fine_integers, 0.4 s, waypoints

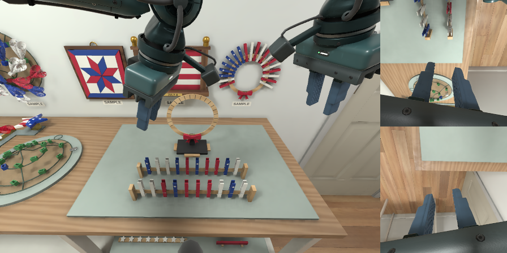R 388 -255 1213, 10 -32 -94, 96 28 1, 28. L 386 89 1177, 10 32 -94, -96 30 0, 28. Base. Camera 117 0 1356, 80 0 -60, 0 -100 0
38770,-25483,121270,17172,22767,-2817,2768,38564,8880,117656,-16910,22965,2992,2758,0,0,0

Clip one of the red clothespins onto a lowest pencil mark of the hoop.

38687,-27975,120108,19811,20026,-4064,2768,38670,8046,116698,-19567,20253,4279,2758,-41,20,-1
